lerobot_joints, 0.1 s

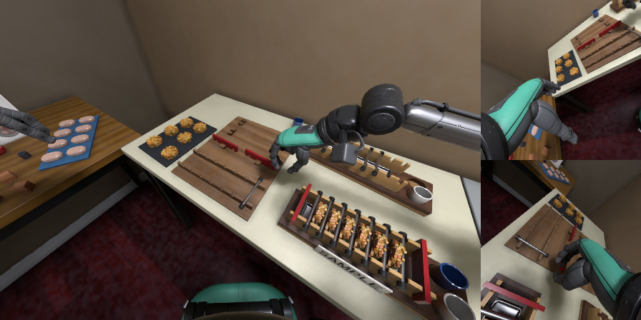R joints 86 72 -76 132 84 -57 8, 408 -128 104, 1 0 -100, 60 80 1, 18, tips 15 30 124, 23 63 125, 6 63 125, -10 41 65, -21 39 59. L joints 70 123 -49 126 124 -60 -20, 346 394 220, 0 0 -100, -90 43 0, 96, tips 15 12 123, 21 -106 124, 4 -106 125, -13 -107 122, -28 -104 102. Torso joints 235. Base. Camera 143 -3 424, 67 -2 -74, -3 -100 0
{"right_j1.pos": 85.5, "right_j2.pos": 71.8, "right_j3.pos": -75.8, "right_j4.pos": 132.3, "right_j5.pos": 83.7, "right_j6.pos": -57.3, "right_j7.pos": 8.2, "right_grip.pos": 19, "right_thumb_x.pos": 14.7, "right_thumb_y.pos": 30.3, "right_thumb_z.pos": 123.9, "right_index_x.pos": 23.5, "right_index_y.pos": 63.3, "right_index_z.pos": 125.1, "right_middle_x.pos": 5.9, "right_middle_y.pos": 63.1, "right_middle_z.pos": 125.0, "right_ring_x.pos": -9.7, "right_ring_y.pos": 40.7, "right_ring_z.pos": 65.3, "right_little_x.pos": -21.0, "right_little_y.pos": 39.4, "right_little_z.pos": 59.3, "left_j1.pos": 69.8, "left_j2.pos": 123.4, "left_j3.pos": -48.6, "left_j4.pos": 125.8, "left_j5.pos": 124.3, "left_j6.pos": -59.5, "left_j7.pos": -19.6, "left_grip.pos": 100, "left_thumb_x.pos": 15.1, "left_thumb_y.pos": 12.0, "left_thumb_z.pos": 123.1, "left_index_x.pos": 21.1, "left_index_y.pos": -105.7, "left_index_z.pos": 124.2, "left_middle_x.pos": 4.0, "left_middle_y.pos": -106.2, "left_middle_z.pos": 125.3, "left_ring_x.pos": -12.5, "left_ring_y.pos": -106.9, "left_ring_z.pos": 121.5, "left_little_x.pos": -28.1, "left_little_y.pos": -104.4, "left_little_z.pos": 102.2, "t1.pos": 234.5, "forward.pos": 0.0, "left.pos": 0.0, "turn_left.pos": 0.0}

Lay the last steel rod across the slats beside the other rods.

{"right_j1.pos": 84.2, "right_j2.pos": 61.6, "right_j3.pos": -78.2, "right_j4.pos": 132.6, "right_j5.pos": 73.5, "right_j6.pos": -58.6, "right_j7.pos": 18.9, "right_grip.pos": 19, "right_thumb_x.pos": 14.7, "right_thumb_y.pos": 30.3, "right_thumb_z.pos": 123.9, "right_index_x.pos": 23.5, "right_index_y.pos": 63.3, "right_index_z.pos": 125.0, "right_middle_x.pos": 5.9, "right_middle_y.pos": 63.0, "right_middle_z.pos": 125.0, "right_ring_x.pos": -9.8, "right_ring_y.pos": 40.8, "right_ring_z.pos": 64.7, "right_little_x.pos": -20.7, "right_little_y.pos": 39.4, "right_little_z.pos": 59.3, "left_j1.pos": 69.8, "left_j2.pos": 123.5, "left_j3.pos": -48.6, "left_j4.pos": 125.8, "left_j5.pos": 124.4, "left_j6.pos": -59.5, "left_j7.pos": -19.6, "left_grip.pos": 100, "left_thumb_x.pos": 15.1, "left_thumb_y.pos": 12.0, "left_thumb_z.pos": 123.1, "left_index_x.pos": 21.1, "left_index_y.pos": -105.7, "left_index_z.pos": 124.2, "left_middle_x.pos": 4.0, "left_middle_y.pos": -106.2, "left_middle_z.pos": 125.3, "left_ring_x.pos": -12.5, "left_ring_y.pos": -106.9, "left_ring_z.pos": 121.5, "left_little_x.pos": -28.1, "left_little_y.pos": -104.4, "left_little_z.pos": 102.2, "t1.pos": 234.5, "forward.pos": 0.0, "left.pos": -0.1, "turn_left.pos": 0.0}
